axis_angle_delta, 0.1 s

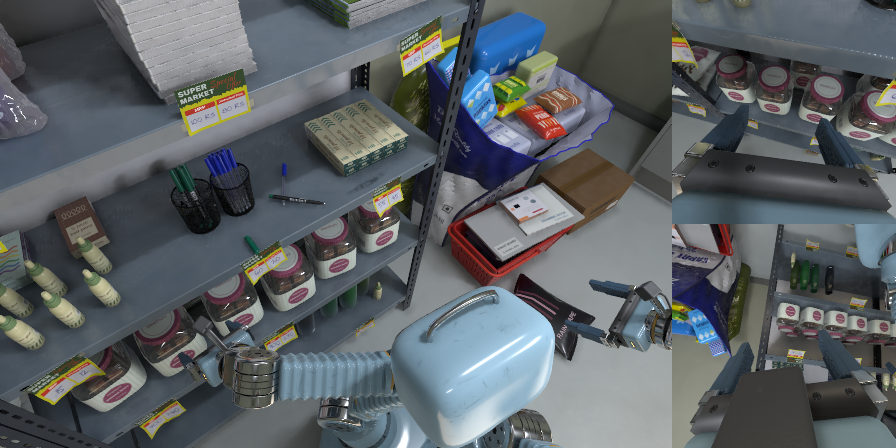R 254 -272 858, 54 57 -62, -83 50 -26, 94. L 54 467 856, 39 68 -62, 80 -59 -14, 94. Camera -208 144 1620, 61 13 -78, 17 -98 -3

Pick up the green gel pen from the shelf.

right position: 0.0 -0.1 2.6
left position: 0.0 -0.1 2.6; rotation: -1.00 -0.03 -0.07 0.1
